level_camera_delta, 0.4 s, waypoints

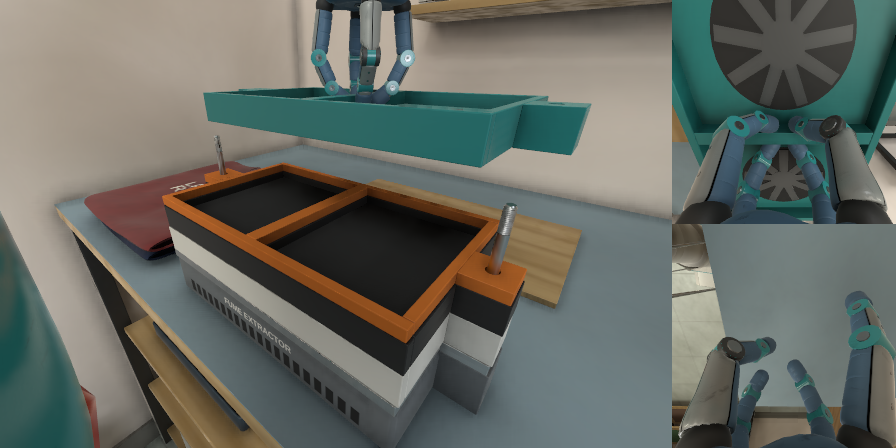R 313 18 43, 0 100 0, 100 0 10, 20, tips 0 -20 123, 75 0 122, 0 14 124, -32 0 123. L 25 27 337, -1 100 -1, 8 -1 -100, 17, tips 0 16 123, 16 0 122, 0 -15 123, -15 0 122. Base. Head 47 27. Camera 247, 0 45 89, 100 0 0

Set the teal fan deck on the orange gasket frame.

R500500500500500500501t500500500i500500500m500500500r500500500 L455510449500500500485t500482489i476500485m500525485r524500484 B500500500 E499500
